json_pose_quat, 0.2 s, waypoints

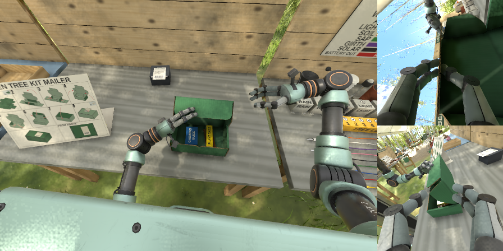R 535 -194 253, -10 94 -32, 96 0 -29, 49, tips 0 -34 145, 12 32 146, -12 32 146. L 478 37 211, 53 -81 27, 46 0 -89, 0, tips 0 7 145, 12 -8 146, -12 -7 147. Base. Head 7 56. Camera 122 7 660, 55 7 -83, 12 -99 0
{"right": {"position": [0.535, -0.194, 0.253], "rotation": [0.488, -0.632, -0.512, -0.317], "gripper": 0.049, "thumb": [0.000, -0.034, 0.145], "index": [0.012, 0.032, 0.146], "middle": [-0.012, 0.032, 0.146]}, "left": {"position": [0.478, 0.037, 0.211], "rotation": [0.375, -0.053, 0.601, -0.704], "gripper": 0.000, "thumb": [0.000, 0.007, 0.145], "index": [0.012, -0.008, 0.146], "middle": [-0.012, -0.007, 0.147]}, "base": [0.000, 0.000, 0.000], "head": [0.120, 0.980]}

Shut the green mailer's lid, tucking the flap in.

{"right": {"position": [0.533, -0.166, 0.245], "middle": [-0.012, 0.033, 0.147]}, "left": {"position": [0.476, 0.037, 0.198], "rotation": [0.414, -0.005, 0.575, -0.706], "thumb": [0.000, -0.011, 0.135], "index": [0.012, 0.009, 0.138], "middle": [-0.012, 0.013, 0.138]}, "head": [0.118, 0.980]}
